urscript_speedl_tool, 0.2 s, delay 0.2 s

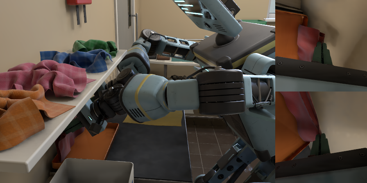R -209 384 888, -84 53 10, -52 -85 7, 2. L -231 386 711, -84 53 10, -53 -85 6, 2. Base. Camera 498, 0 34 94, 100 1 0

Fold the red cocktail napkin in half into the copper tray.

speedl(in_tool([-0.003, -0.042, -0.047, 0.04, 0.00, -0.01]), a=5) # right
rq_move(254) # right
speedl(in_tool([0.000, -0.041, -0.050, 0.05, -0.01, 0.00]), a=5) # left
rq_move(246) # left
set_base([0.000, 0.000, 0.00])
